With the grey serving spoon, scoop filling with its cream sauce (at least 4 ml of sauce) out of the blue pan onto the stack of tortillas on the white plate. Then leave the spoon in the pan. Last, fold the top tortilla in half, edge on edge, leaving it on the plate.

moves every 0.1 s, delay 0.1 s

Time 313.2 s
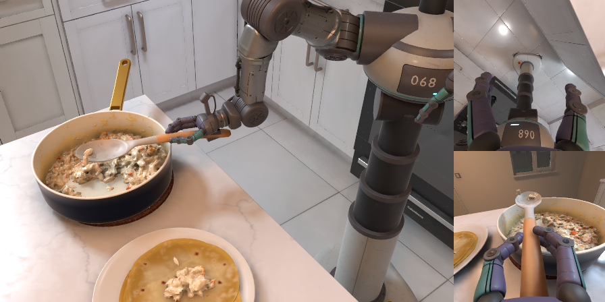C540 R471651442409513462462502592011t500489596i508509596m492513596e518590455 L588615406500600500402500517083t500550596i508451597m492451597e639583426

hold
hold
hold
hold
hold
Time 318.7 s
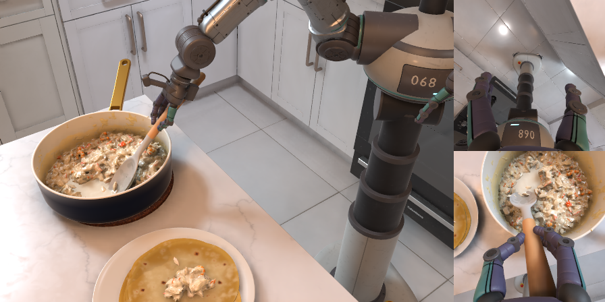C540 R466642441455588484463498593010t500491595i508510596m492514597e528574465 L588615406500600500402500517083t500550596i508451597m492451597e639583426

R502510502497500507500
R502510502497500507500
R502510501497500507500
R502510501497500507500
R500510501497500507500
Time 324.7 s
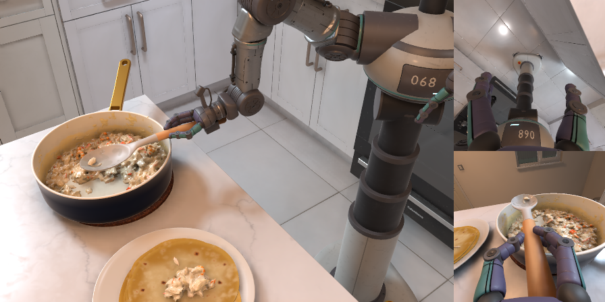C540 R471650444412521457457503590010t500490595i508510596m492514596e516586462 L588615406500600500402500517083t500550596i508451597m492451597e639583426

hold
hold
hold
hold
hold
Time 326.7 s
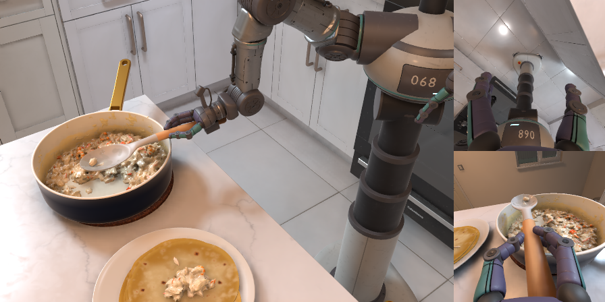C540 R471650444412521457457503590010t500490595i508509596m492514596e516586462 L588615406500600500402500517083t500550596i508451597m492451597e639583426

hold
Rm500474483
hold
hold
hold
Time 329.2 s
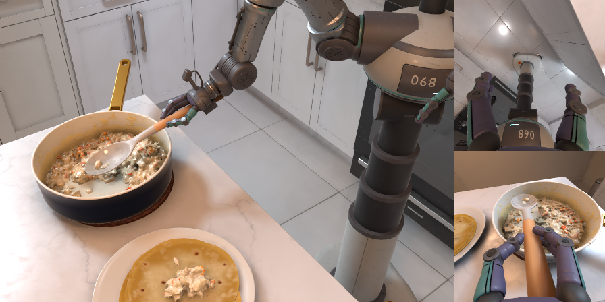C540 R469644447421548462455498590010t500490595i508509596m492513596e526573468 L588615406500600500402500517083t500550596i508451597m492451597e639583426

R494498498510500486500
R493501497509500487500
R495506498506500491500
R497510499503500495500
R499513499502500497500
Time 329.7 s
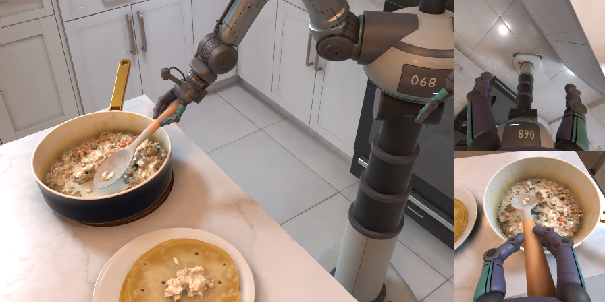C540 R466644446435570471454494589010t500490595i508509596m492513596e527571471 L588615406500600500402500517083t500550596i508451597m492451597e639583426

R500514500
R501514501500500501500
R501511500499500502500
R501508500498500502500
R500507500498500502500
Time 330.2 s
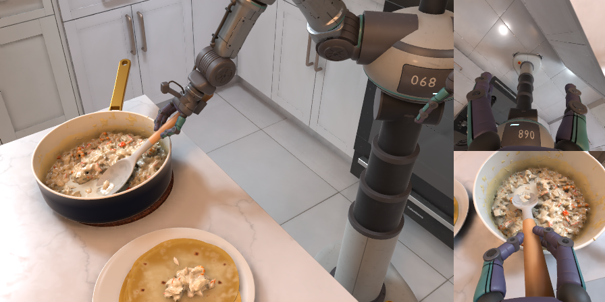C540 R466651446436571472454494589010t500490595i508509596m492513596e524575468 L588615406500600500402500517083t500550596i508451597m492451597e639583426

R500506501498500503500
R500506501498500503500
R500506500498500503500
R500505500499500503500e499505493
R501503500499500502500e500504494
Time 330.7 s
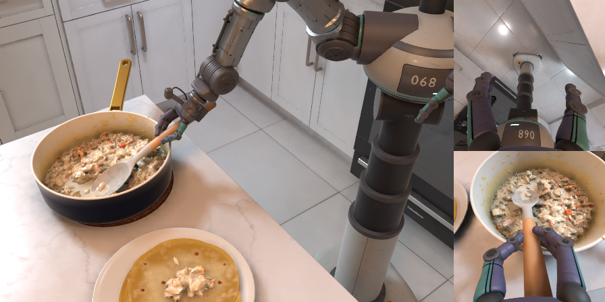C540 R466654446432567469455495589010t500490596i508509596m492513596e521577467 L588615406500600500402500517083t500550596i508451597m492451597e639583426

R501502500
R500501500
hold
hold
hold
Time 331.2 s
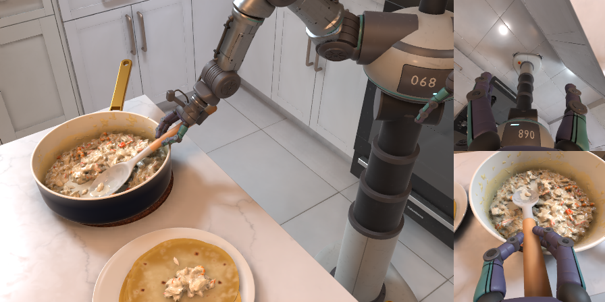C540 R466655446431565469455495589010t500490596i508509596m492513596e521579465 L588615406500600500402500517083t500550596i508451597m492451597e639583426

hold
hold
hold
hold
hold
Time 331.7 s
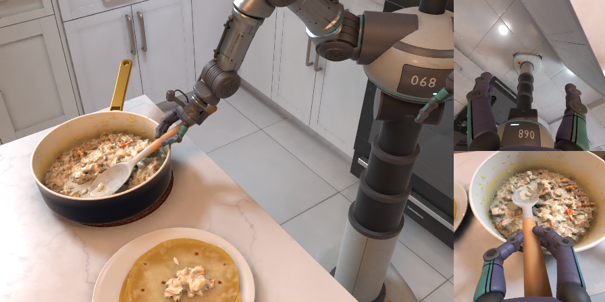C540 R466655446431565469455495589010t500490596i508509596m492513596e521579465 L588615406500600500402500517083t500550596i508451597m492451597e639583426

hold
hold
hold
hold
hold
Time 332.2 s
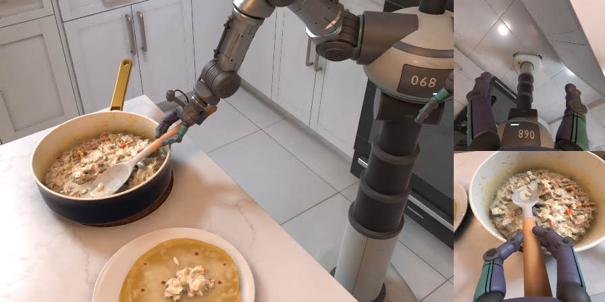C540 R466655446431565469455495589010t500490596i508509596m492513596e521579465 L588615406500600500402500517083t500550596i508451597m492451597e639583426

hold
hold
hold
hold
hold
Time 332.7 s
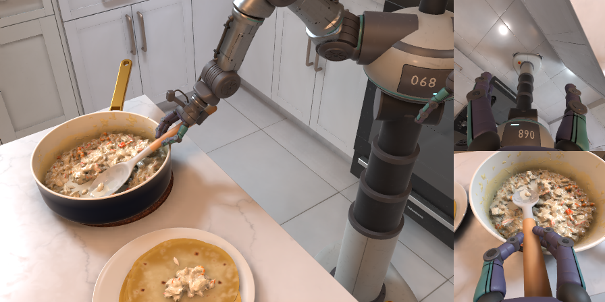C540 R466655446431565469455495589010t500490596i508509596m492513596e521579465 L588615406500600500402500517083t500550596i508451597m492451597e639583426

hold
hold
hold
hold
hold
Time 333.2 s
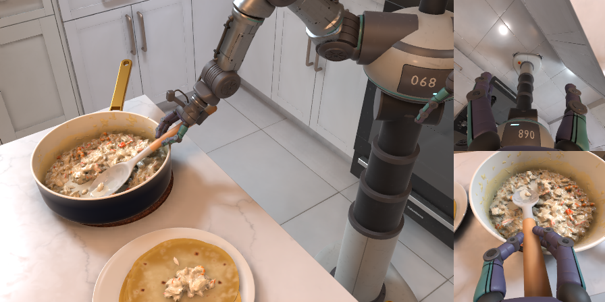C540 R466655446431565469455495589010t500490596i508509596m492513596e521579465 L588615406500600500402500517083t500550596i508451597m492451597e639583426

hold
hold
hold
hold
hold
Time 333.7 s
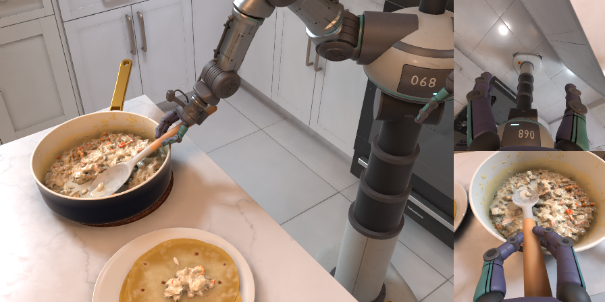C540 R466655446431565469455495589010t500490596i508509596m492513596e521579465 L588615406500600500402500517083t500550596i508451597m492451597e639583426

hold
hold
hold
hold
hold
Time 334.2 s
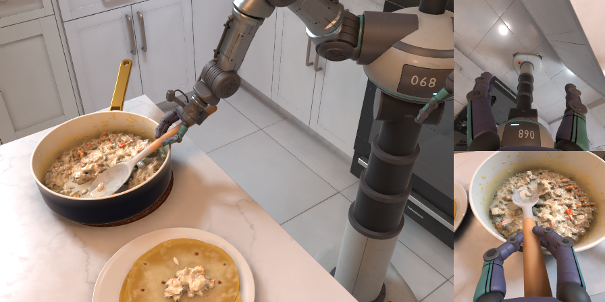C540 R466655446431565469455495589010t500490596i508509596m492513596e521579465 L588615406500600500402500517083t500550596i508451597m492451597e639583426

hold
hold
hold
hold
hold
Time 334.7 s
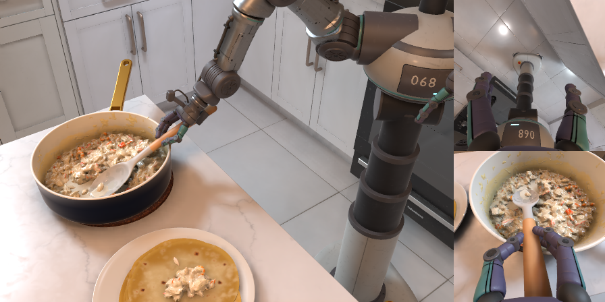C540 R466655446431565469455495589010t500490596i508509596m492513596e521579465 L588615406500600500402500517083t500550596i508451597m492451597e639583426

hold
hold
hold
hold
hold
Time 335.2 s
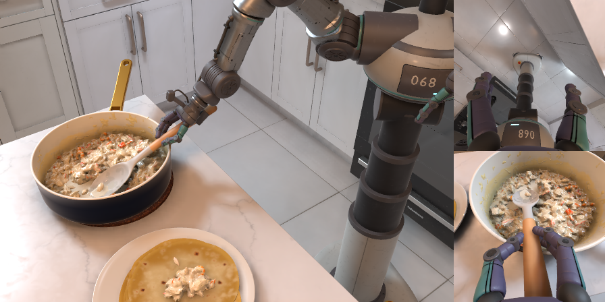C540 R466655446431565469455495589010t500490596i508509596m492513596e521579465 L588615406500600500402500517083t500550596i508451597m492451597e639583426

hold
hold
hold
hold
hold
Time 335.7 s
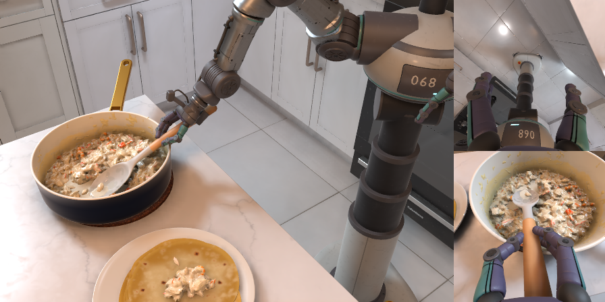C540 R466655446431565469455495589010t500490596i508509596m492513596e521579465 L588615406500600500402500517083t500550596i508451597m492451597e639583426

hold
hold
R499499500
R499498500
R499496500500500499500
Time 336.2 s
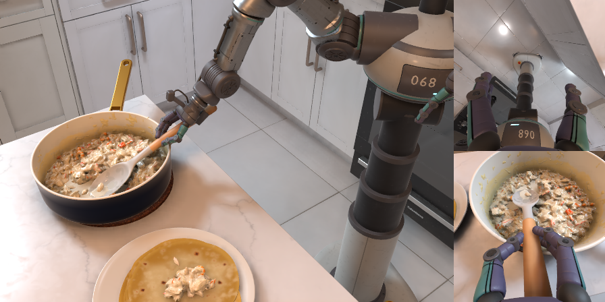C540 R466655446431565469455495589010t500490596i508509596m492513596e521578465 L588615406500600500402500517083t500550596i508451597m492451597e639583426

R498495499501500498500
R497494499501500498500
R497494499
R498496499500500499500
R499497500
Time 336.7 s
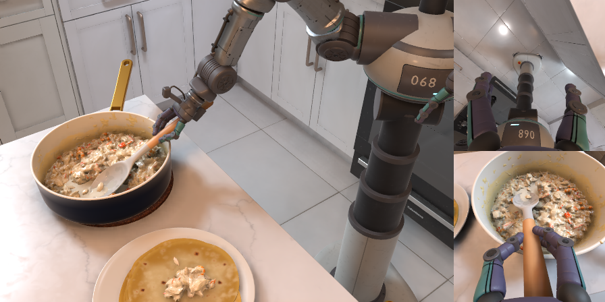C540 R465653445432567469454495589010t500490596i508509596m492513596e522577467 L588615406500600500402500517083t500550596i508451597m492451597e639583426

R500498500500500499500
R500499500
hold
hold
hold
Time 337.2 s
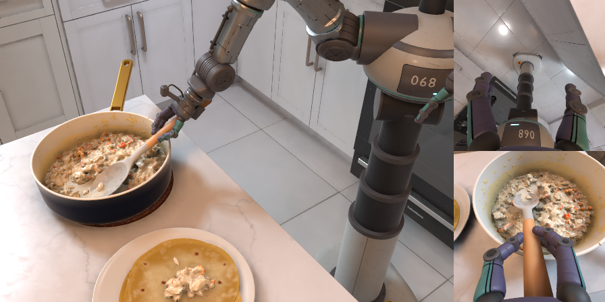C540 R464652445433568469454496589010t500490596i508509596m492513596e522577468 L588615406500600500402500517083t500550596i508451597m492451597e639583426

hold
hold
hold
hold
hold
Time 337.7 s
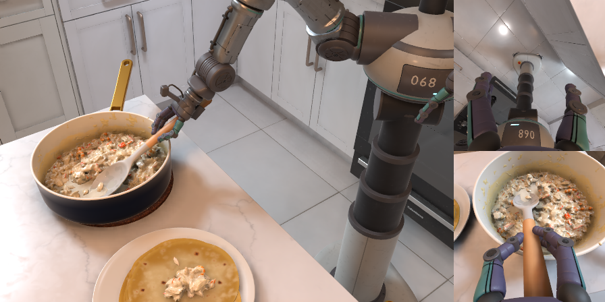C540 R464652445433568469454496589010t500490596i508509596m492513596e522577468 L588615406500600500402500517083t500550596i508451597m492451597e639583426

hold
hold
hold
hold
hold
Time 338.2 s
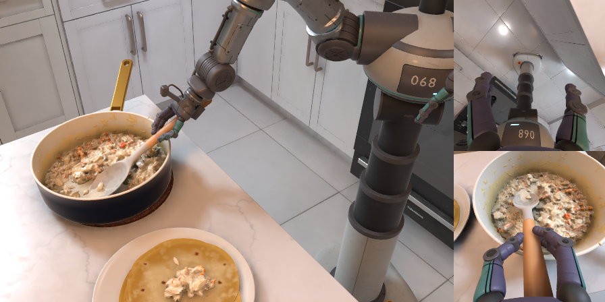C540 R464652445433568469454496589010t500490596i508509596m492513596e522577468 L588615406500600500402500517083t500550596i508451597m492451597e639583426

hold
hold
hold
hold
hold
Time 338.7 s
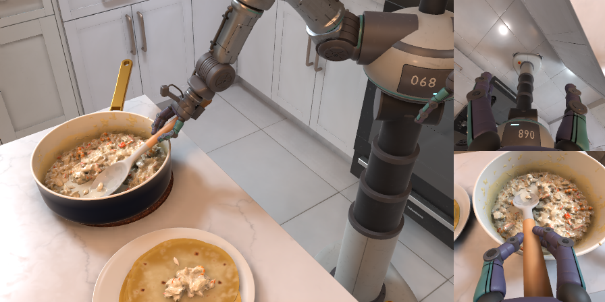C540 R464652445433568469454496589010t500490596i508509596m492513596e522577468 L588615406500600500402500517083t500550596i508451597m492451597e639583426

hold
R500503500499500502500
R500507499498500505500
R500508498497500506500
R500507498496500506500
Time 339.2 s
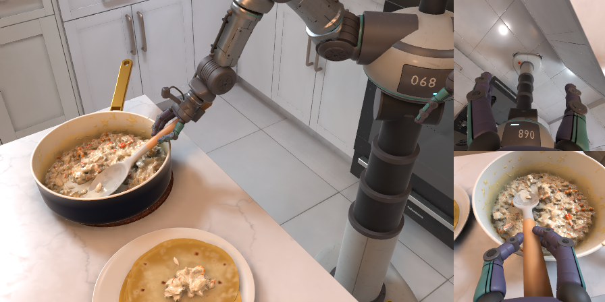C540 R464654445431565468454496589010t500490596i508509596m492513596e521578466 L588615406500600500402500517083t500550596i508451597m492451597e639583426

R502504501495500508500
R504501503494501510500
R507498502493500512500
R508497502492500514500
R507497502491499515500
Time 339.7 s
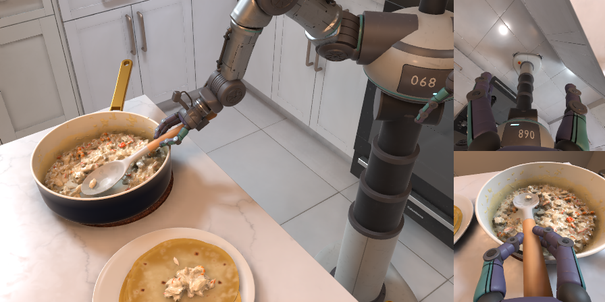C540 R466655445421548462455497589010t500490596i508509596m492513596e519582463 L588615406500600500402500517083t500550596i508451597m492451597e639583426

R505495501491498515500e491514495
R506494499491497514500e492513495
R506493495492495512500
R507493493495495508500
R509494491498495503500
